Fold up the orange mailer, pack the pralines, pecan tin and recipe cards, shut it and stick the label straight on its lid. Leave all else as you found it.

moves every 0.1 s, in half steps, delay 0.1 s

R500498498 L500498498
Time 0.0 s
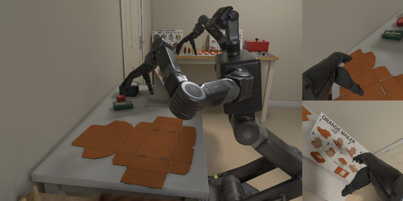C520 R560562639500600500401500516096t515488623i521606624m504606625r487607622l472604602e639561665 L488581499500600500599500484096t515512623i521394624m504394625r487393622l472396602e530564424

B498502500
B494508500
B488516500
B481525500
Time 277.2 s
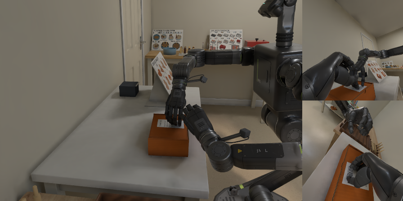C520 R531609482500600500472500404028t515525624i521568626m504568625r488569622l473571610e564559578 L543589451500529596546585474022t515472625i521434626m504434625r488434621l472432609e622580376

R512432533500512500500t500486500i500515499m500512500r500512500l500512499e506450534 Lt500515500i500486500m500485500r500485500l500485500
R524428563500524500500t500492500i500508500
R531430588500534500500t500498500i500501500
R536434600500540500500l500501500
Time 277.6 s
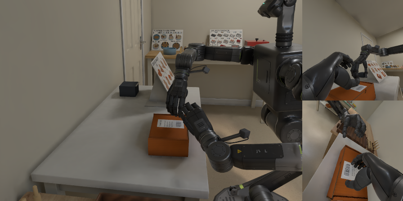C520 R535597491500600500459500409053t515512625i521582625m504580625r487580622l473582609e567549589 L543589451500529596546585474051t515486625i521421626m504420625r488419621l472418609e622580376

R536436602500542500500
R538436602500542500500e550448589
R538436602500540500500
R536438598500538500500
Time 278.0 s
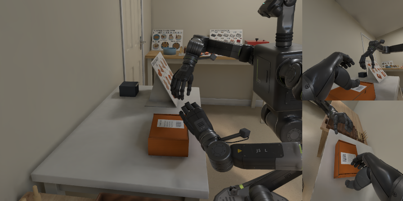C520 R542585510499600499436499423053t515513625i521581625m504580625r487581622l473583609e577540606 L543589451500529596546585474052t515486625i521420626m504420625r488419621l472417609e622580376

R524460567502526498500
R510482529502512498500
hold
hold
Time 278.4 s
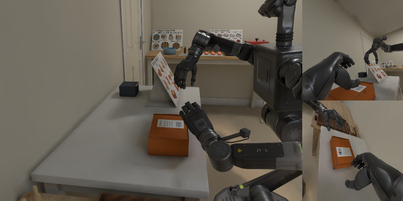C520 R545580519500600500427500431053t515513625i521581625m504580625r487581622l473583609e581537612 L543589451500529596546585474052t515486625i521420626m504420625r488419621l472417609e622580376

hold
hold
hold
hold
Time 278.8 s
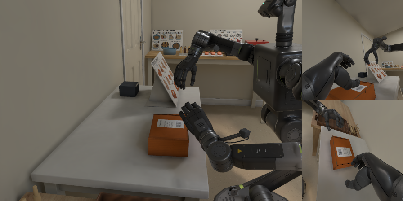C520 R545580518500600500428500431053t515513625i521581625m504580625r487581622l473583609e581537612 L543589451500529596546585474052t515486625i521420626m504420625r488419621l472417609e622580376

hold
hold
R502498502
hold
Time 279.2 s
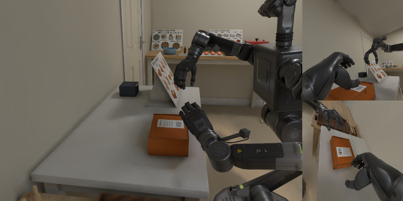C520 R545580518500600500428500431053t515513625i521581625m504580625r487581622l473583609e581537612 L543589451500529596546585474052t515486625i521420626m504420625r488419621l472417609e622580376

hold
hold
hold
hold
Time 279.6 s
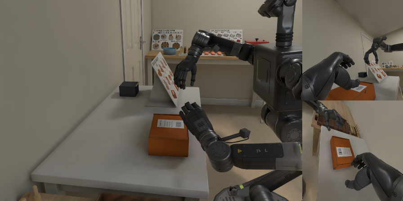C520 R545580518500600500428500431053t515513625i521581625m504580625r487581622l473583609e581537612 L543589451500529596546585474052t515486625i521420626m504420625r488419621l472417609e622580376

done
